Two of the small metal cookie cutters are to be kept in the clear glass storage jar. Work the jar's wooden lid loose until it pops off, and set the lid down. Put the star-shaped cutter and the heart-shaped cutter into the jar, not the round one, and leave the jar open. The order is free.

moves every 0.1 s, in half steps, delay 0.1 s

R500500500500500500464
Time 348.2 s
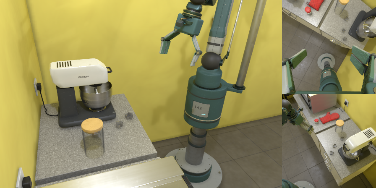C529 R549595514477597490427489567164e648492657

R489504491498502501500
R469512478497506502500
R446520460496508505500
R428526448494512509500
R418530444493514510500
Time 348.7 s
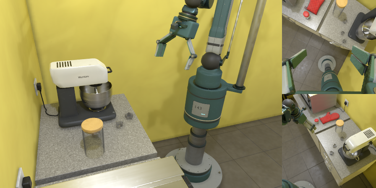C529 R540598508474596489431489571164e645491651

R414530441493514510500
R412528443491514511500
R409526442491514511500
R407524446491512511500
R407526446488512511500
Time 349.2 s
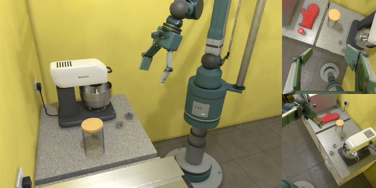C529 R513607490465593487443489581128e629488625

R409528449489514513500
R406530452491514511500
R405534453491512511500
R407536456489512513500
R409540459489512513500
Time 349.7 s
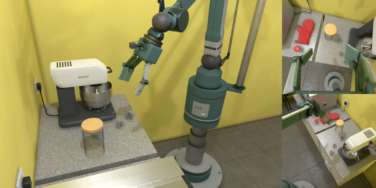C529 R490615478457589485453492588128e616490609

R408544461490512510500
R409550462490512510500
R412554467491512511500
R415556470491512511500
R419558470490510510500
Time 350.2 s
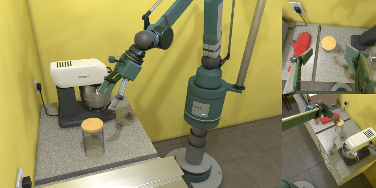C529 R463630467447583483465497594128e596497588

R431550476491508509500
R448536483495506506500
R470520489496504505500
R488508497
R500500500
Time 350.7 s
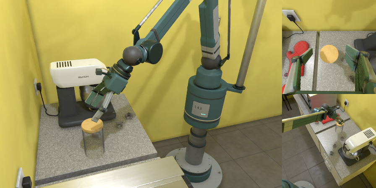C529 R451639463442580482470500595128e587502579

hold
hold
hold
R497516500
R493534500
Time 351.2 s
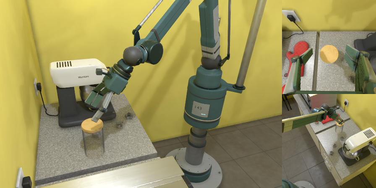C529 R451640463442580482470500595128e587502579

R490544500
R493542500
R497538500
R497532500
R499528498
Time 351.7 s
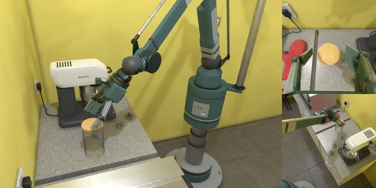C529 R450651463442579482470500595128e583506575

R500524500
hold
R500504500
hold
hold
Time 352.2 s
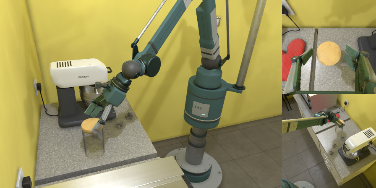C529 R449655463442579482470500595128e581507573

R500500500500500500460
R500500500500500500460
R500500500500500500460
hold
R500500500500500500460
R500500500500500500460
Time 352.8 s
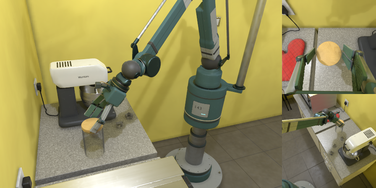C529 R449655463442579482470500595099e581507573

R500500500500500500490
R500500500500500500490
R500500500500500500490
R500500500503500500500
hold
R500500500506500501500
R500500500
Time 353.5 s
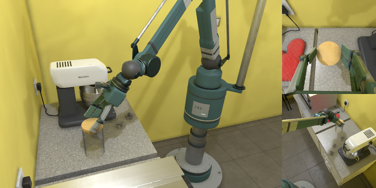C529 R449655462442579482470500595098e581507573

R500500500503500500500
R500502500496502498500
R498502501490500497500
R498502501492500499500
hold
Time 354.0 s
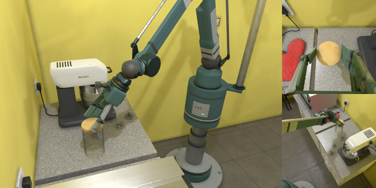C529 R449654463442580481470501596098e581507573

R499502498502500499500
R500502497503500500500
R500500497504500502500
hold
hold
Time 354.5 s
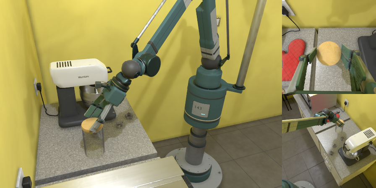C529 R449654463442579482470500595098e581507573

hold
R500482500
R504464502
R524452517
R547454535500498500500
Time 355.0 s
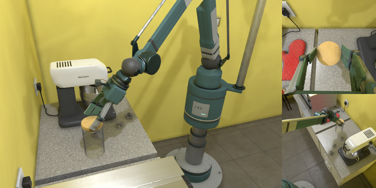C529 R450650463442580482470500596098e583506575

R571468550
R582492556500498500500
R586516559500498500500
R580536556
R560566543
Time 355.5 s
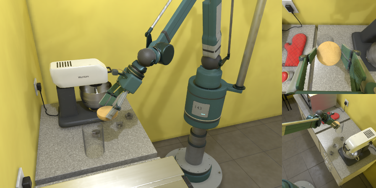C529 R471646477442579480468501595098e599496590

R543590528
R523606515504500495500
R514608509
R506604505
R506596505
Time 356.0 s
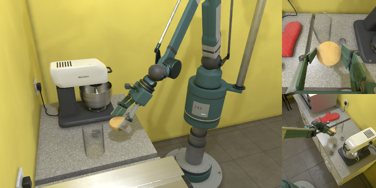C529 R479672483441578480468500595098e589502578

R505584504
R503568500
R500550500
R500534500
R501520502
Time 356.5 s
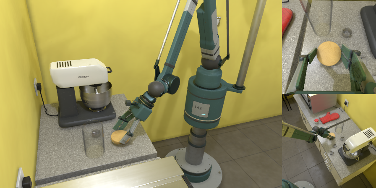C529 R480690484442579480468500595098e581510568

R500512500
R500506500
hold
hold
R500500500
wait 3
R500500500500500500516
hold
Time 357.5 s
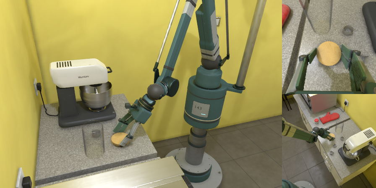C529 R480693484443580481468500595098e579511566

hold
hold
hold
hold
R500492500
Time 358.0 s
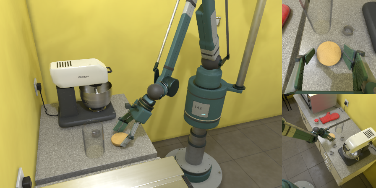C529 R480693484443580481468500595114e579511566

R500470500
R503452510500502500500
R507444534499510498500
R512450561499520498500
R517474586500528497500
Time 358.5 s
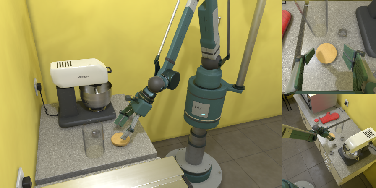C529 R482682491443581485476501597114e587504576

R518498600500532497500
R520506606500534497500
R521504605502534496500
R521504605503536498500
R520506606503534498500
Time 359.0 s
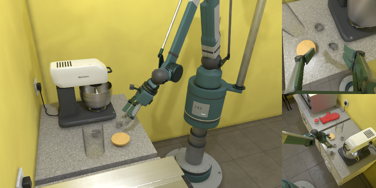C529 R486682516444583500502502600114e591500584

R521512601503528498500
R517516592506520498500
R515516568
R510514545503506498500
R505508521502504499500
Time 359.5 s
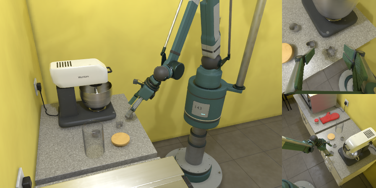C529 R491685540446583510520501598114e591498590

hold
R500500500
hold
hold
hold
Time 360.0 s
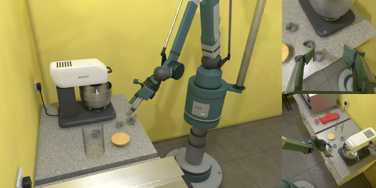C529 R491686541446583511521500598114e591498589

R504496485500502500460
R508492467500504500460
R514496451502506499460
R515500445500508500500
R513506449500508500500
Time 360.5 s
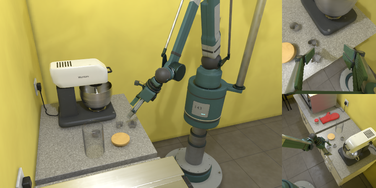C529 R494685533446583514525500597114e592499587

R509508464500504500500
R503506483
R503502498497500500460
R500500500497500500466
R500500500
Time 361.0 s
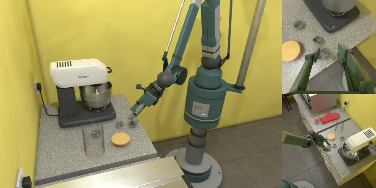C529 R495686527446583516528500596058e591501581

hold
hold
hold
R504500485
R507500468
R509500461
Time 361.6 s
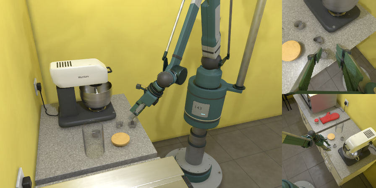C529 R496686525446583515528500596058e592501580

R508500467500502500500
R506500481
hold
hold
hold
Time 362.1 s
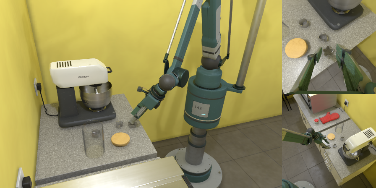C529 R497686519446583516529500596058e592502577

R500504503500500500466
R500508507
R500510510
R500510510
R500510510
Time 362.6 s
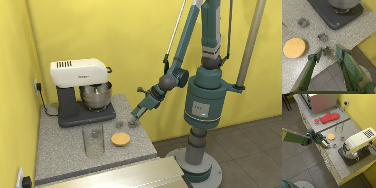C529 R497687520446583516529500596050e591502577

R500510510
R500512507
R499514506
R500518503
R500520500
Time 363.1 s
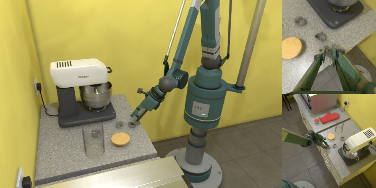C529 R497690523446583516529500596024e589504575

R500514500
hold
hold
hold
R500500500500500500476
hold
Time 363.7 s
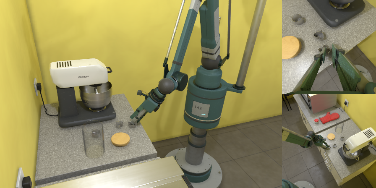C529 R497693523446583516529500596024e587505573

hold
hold
hold
hold
hold
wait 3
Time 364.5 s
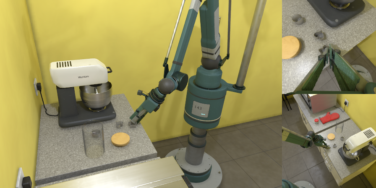C529 R497693523446583516529500596002e587505573

hold
hold
R499484498
R498464497
R493440490499500498500
R483426480
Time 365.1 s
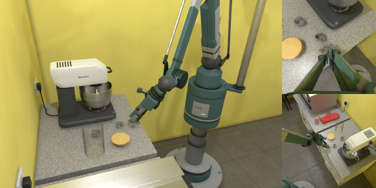C529 R496686522448584516529500596002e592501579

R468422466499500498500
R457428450499500498500
R451434442499502498500
R448434441497502500500
R448434441
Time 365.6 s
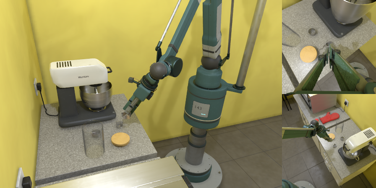C529 R485666508452586517531498595002e595498585

R449434443497500500500
R449434443497500500500
R447436440496500498500
R447440437495500494500
R442450433493500487500
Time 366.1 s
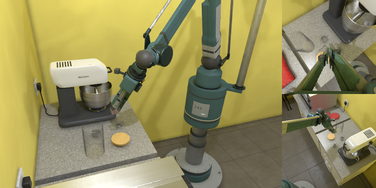C529 R473649494457589517532498595002e593499584

R440466430490502480500
R440480430489502474500
R443492435486502471500
R450498440485502469500
R452504443486502471500
